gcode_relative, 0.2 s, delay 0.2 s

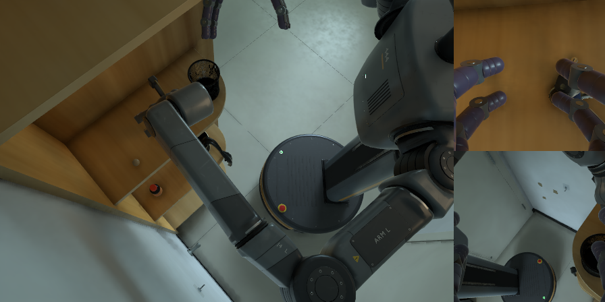R 469 -74 1437, -14 80 -59, 95 -7 -32, 151, tips 22 -87 176, 22 87 176, -22 87 176, -22 -87 176. L 704 37 1194, 47 -29 -83, -70 -70 -15, 56, tips 22 38 176, 22 -38 176, -22 -37 176, -22 38 176. Camera 493 406 2005, 1 -31 -95, -100 -4 0

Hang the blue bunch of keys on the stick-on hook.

T2 G91 G1 X-6.4 Y18.4 Z0.1 A0.0 B0.0 C0.0 S56.6
